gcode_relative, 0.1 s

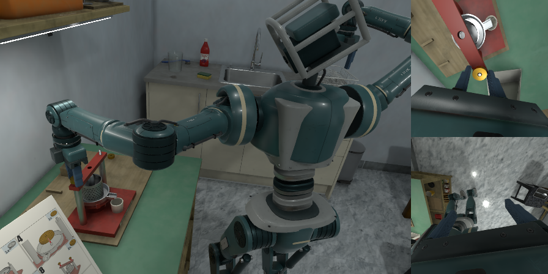R 292 -297 1291, 0 0 -100, 0 -100 0, 110. L 62 672 1009, 0 0 -100, -86 -51 0, 37. Base. Camera -639 503 1533, 84 -26 -49, -25 -97 8

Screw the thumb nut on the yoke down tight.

T2 G91 G1 X0.2 Y-0.3 Z0.1 A-0.1 B0.0 C12.0 S36.9
